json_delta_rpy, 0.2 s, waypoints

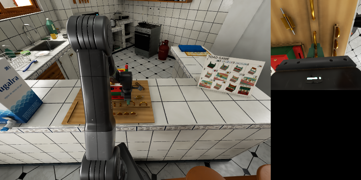R 388 -285 64, 0 0 -100, -86 51 0, 8. Base. Head -32 42. Camera -97 -46 675, 63 -39 -67, -53 -85 0

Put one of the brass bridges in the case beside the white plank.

{"arm": {"position": {"x": 13.2, "y": 13.5, "z": 33.3}, "rotation": {"roll": 0.0, "pitch": 0.1, "yaw": 0.0}, "grip": 0.00}, "base": {"forward": 0.1, "left": 0.0, "turn_left": 0.0}}
